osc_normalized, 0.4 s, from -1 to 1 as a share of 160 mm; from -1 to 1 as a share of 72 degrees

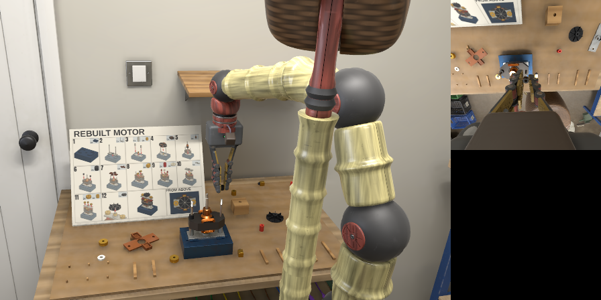R 523 58 213, 0 0 -100, -21 -98 0, 12. Base. Camera -439 520 766, 83 -40 -39, -42 -91 5

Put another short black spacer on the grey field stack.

[-0.023, 0.002, -0.112, -0.001, 0.004, 0.000, 0.89, 0.000, 0.000, 0.000]
